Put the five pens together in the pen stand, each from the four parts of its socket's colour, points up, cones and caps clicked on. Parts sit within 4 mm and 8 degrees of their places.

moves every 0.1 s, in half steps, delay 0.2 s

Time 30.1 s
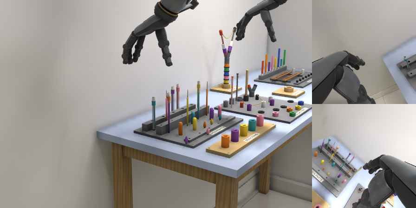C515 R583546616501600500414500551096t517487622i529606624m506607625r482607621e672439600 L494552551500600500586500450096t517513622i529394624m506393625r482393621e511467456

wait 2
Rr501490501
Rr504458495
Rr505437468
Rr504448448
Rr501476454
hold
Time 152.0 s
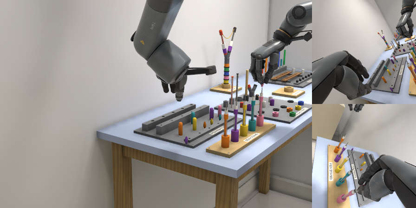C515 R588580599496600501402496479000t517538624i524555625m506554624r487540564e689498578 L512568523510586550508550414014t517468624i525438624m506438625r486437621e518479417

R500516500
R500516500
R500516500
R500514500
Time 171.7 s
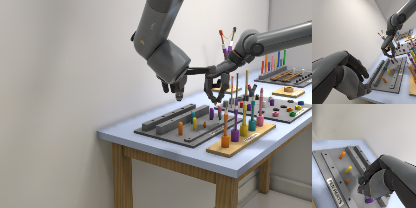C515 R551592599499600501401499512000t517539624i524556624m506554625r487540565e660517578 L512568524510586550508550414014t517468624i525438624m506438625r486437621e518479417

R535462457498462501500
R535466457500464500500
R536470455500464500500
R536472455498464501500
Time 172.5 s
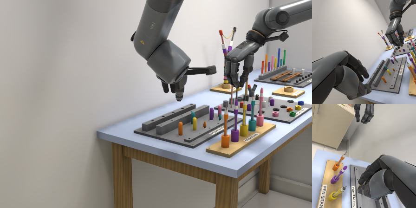C515 R566577580498600500409499458000t517539624i524556624m506554625r487540565e671497593 L512568523510586550508550414014t517468624i525438624m506438625r486437621e518479417

R509510489500488500500
R505508494
R502502499497498499500
R500500500
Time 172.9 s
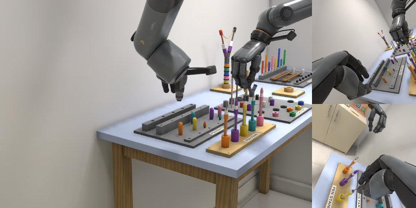C515 R569578576498600500415498448000t517539624i524556624m506554625r487540565e671495594 L512568523510586550508550414014t517468624i525438624m506438625r486437621e518479417

hold
R500500500502500499500
R499506498508500498500
R499510498511500496500
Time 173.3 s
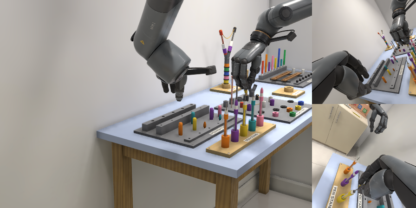C515 R569578576498600500415498447000t517539624i524556624m506554625r487540565e670495594 L512568524510586550508550414014t517468624i525438624m506438625r486437621e518479417

R500512500510500497500
R500512500
R500512500
R501514502
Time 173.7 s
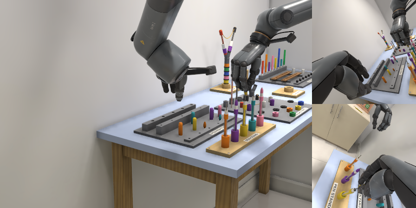C515 R569580576501600506415504447000t517539624i524556624m506554625r487540565e670498593 L512568523510586550508550414014t517468624i525438624m506438625r486437621e518479417

R501518502
R500518500
R500514500
R500510500
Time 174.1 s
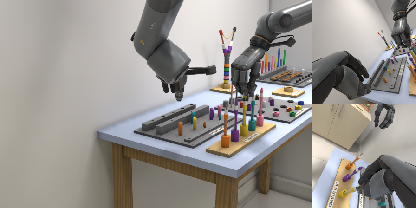C515 R569583576501600506415504447000t517539624i524556624m506554625r487540565e669499592 L512568524510586550508550414014t517468624i525438624m506438625r486437621e518479417

R500508500
R500508500
hold
hold
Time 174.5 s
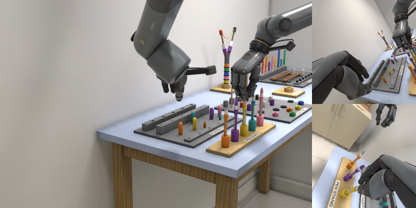C515 R569586576500600506415504447000t517539624i524556624m506554625r487540565e669500592 L512568523510586550508550414014t517468624i525438624m506438625r486437621e518479417

hold
hold
R502502499t501507498i500497499m500497498r500500499
R502506499t501511496i500495499m500494497r500500497
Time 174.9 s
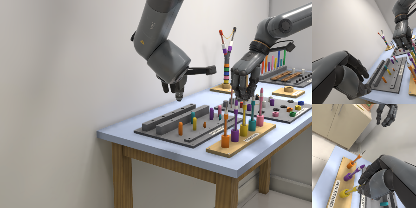C515 R569586576501600506415504447000t517539624i524556624m506554625r487540565e669500592 L512568523510586550508550414014t517468624i525438624m506438625r486437621e518479417

R503508501t502515495i499493498m500493496
R503512501r500500497
R503516501t501514495r500500497
R505520503
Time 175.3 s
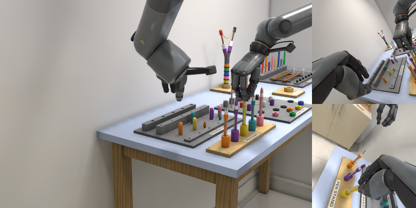C515 R569587576500600506415503447000t517541623i524555624m506553624r487540562e669501592 L512568523510586550508550414014t517468624i525438624m506438625r486437621e518479417

R505520503r500500497
hold
hold
R503512501t501512495r500501499
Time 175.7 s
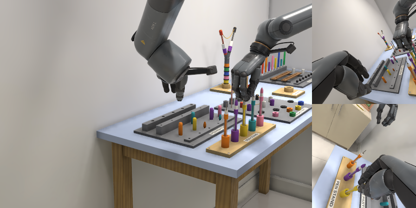C515 R569587576499600506415503447000t517541623i524555624m506553624r487540559e668501591 L513568523510586550508550414014t517468624i525438624m506438625r486437621e518479417

R502502499t501512496i500495498
R500492500t501511496m500495498r500501499
R500486500r500501499
R497486499t501508497i500496499m500496498r500501499
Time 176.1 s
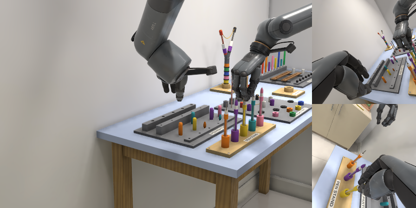C515 R569586576500600506415504447000t517541623i524554624m506553624r487541557e669500592 L512568523510586550508550414014t517468624i525438624m506438625r486437621e518479417

R499494498t500506498i500497499r500501499
hold
hold
R500508500i500497499m500497499
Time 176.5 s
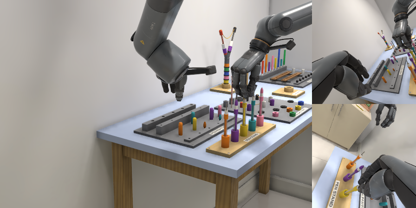C515 R569585576501600506415504447000t517541623i524555624m506553624r486542556e669500592 L512568523510586550508550414014t517468624i525438624m506438625r486437621e518479417

R500514500t500502498i500500499m500500499r500499503
R500510500t500495500i501505500m500506500r500499505
R501504502t500490500i501508500m500510500r500497507
Rt500489501i501508501m500510501r500498507
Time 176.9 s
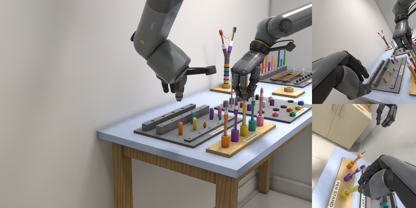C515 R569586576501600506415504447000t517540623i524556624m506554624r487542558e669500592 L512568524510586550508550414014t517468624i525438624m506438625r486437621e518479417

Rt500493501i501507501m500508501r500500506
Rm500504500r500501503
Ri500501500m500501500
R499498498i500499500m500499500
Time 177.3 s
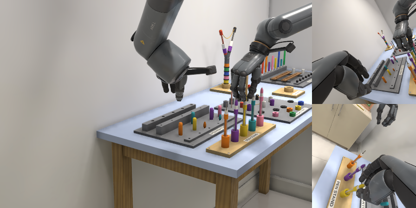C515 R569587576501600506415504447019t517529624i525565625m506565625r487540566e668500592 L512568523510586550508550414014t517468624i525438624m506438625r486437621e518479417

hold
R502496499
R502480499
R499464503500502500500
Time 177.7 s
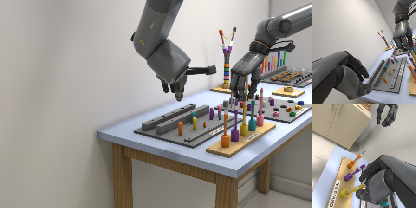C515 R569586576501600506415504447019t517529624i525565625m506565625r487541566e669500592 L512568523510586550508550414014t517468624i525438624m506438625r486437621e518479417

R496460514500508500500
R493466530498516501500t500498500i500501500m500501500
R489480545498526501500i500502500m500502500
R487496557498532501500
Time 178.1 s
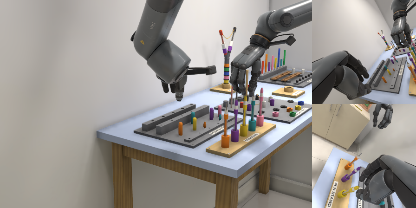C515 R569579578501600506413503451019t517529624i525564625m506564625r487541566e671497593 L512568523510586550508550414014t517468624i525438624m506438625r486437621e518479417

R485508564499532503500
R482512569499534503500
R482518569498534501500
R484520568498534501500
